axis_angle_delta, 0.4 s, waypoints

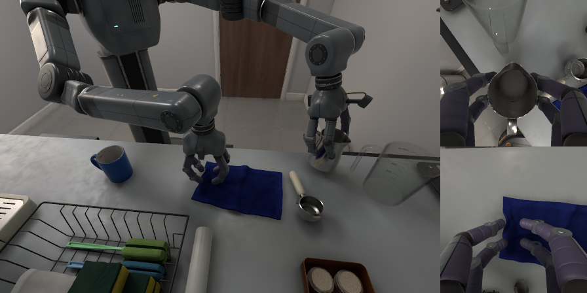R 729 -81 28, 1 1 -100, 71 71 1, 27, tips 22 -25 176, 22 21 175, -22 22 176, -22 -22 176. L 920 228 99, 34 5 -94, 13 -99 0, 58, tips 22 38 176, 22 -40 176, -22 -42 176, -22 40 175. Camera 1064 -288 510, -58 44 -68, 62 78 -2

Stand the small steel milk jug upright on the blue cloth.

right position: 0.0 0.0 0.0; gripper: 5.1; thumb: 0.0 -1.1 0.0; index: 0.0 1.4 0.0; middle: 0.0 1.3 0.0; ring: 0.0 -1.3 0.0
left position: 0.0 0.0 0.1; gripper: 4.3; thumb: -0.1 -1.4 -0.3; index: 0.1 2.1 -0.5; middle: 0.1 2.3 -0.5; ring: 0.1 -2.1 -0.5
